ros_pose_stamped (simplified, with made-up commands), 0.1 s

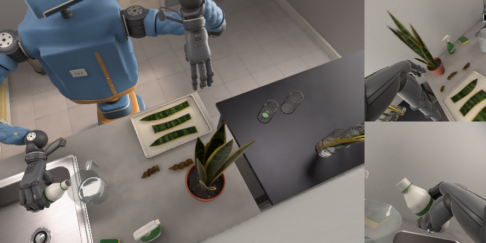R 654 -186 341, 77 12 -62, 63 -19 75, 38, tips 17 17 123, 26 69 124, 6 73 125, -15 76 121. L 424 384 542, 0 0 -100, -100 0 0, 96, tips 17 13 122, 29 -106 123, 6 -107 125, -18 -107 121. Camera 893 224 1134, -45 11 -89, 27 96 -1
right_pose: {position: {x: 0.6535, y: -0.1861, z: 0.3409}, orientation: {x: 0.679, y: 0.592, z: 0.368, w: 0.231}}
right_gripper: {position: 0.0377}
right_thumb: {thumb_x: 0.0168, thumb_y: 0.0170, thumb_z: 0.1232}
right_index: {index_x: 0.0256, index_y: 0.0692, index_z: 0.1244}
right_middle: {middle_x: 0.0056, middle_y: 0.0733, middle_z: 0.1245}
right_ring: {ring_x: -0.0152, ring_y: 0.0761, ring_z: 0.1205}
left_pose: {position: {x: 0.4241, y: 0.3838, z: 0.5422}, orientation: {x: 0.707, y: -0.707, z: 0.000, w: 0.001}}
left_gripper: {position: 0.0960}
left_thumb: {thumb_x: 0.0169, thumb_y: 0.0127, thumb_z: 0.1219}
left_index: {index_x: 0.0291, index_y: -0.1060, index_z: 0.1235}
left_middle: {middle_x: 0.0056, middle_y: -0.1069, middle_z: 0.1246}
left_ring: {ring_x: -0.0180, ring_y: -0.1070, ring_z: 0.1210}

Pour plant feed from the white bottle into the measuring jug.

right_pose: {position: {x: 0.6539, y: -0.1883, z: 0.3345}, orientation: {x: 0.667, y: 0.605, z: 0.347, w: 0.260}}
right_gripper: {position: 0.0230}
right_thumb: {thumb_x: 0.0189, thumb_y: 0.0471, thumb_z: 0.1162}
right_index: {index_x: 0.0246, index_y: 0.0523, index_z: 0.1203}
right_middle: {middle_x: 0.0056, middle_y: 0.0642, middle_z: 0.1221}
right_ring: {ring_x: -0.0153, ring_y: 0.0730, ring_z: 0.1201}
left_pose: {position: {x: 0.4240, y: 0.3838, z: 0.5426}, orientation: {x: 0.707, y: -0.707, z: 0.000, w: 0.001}}
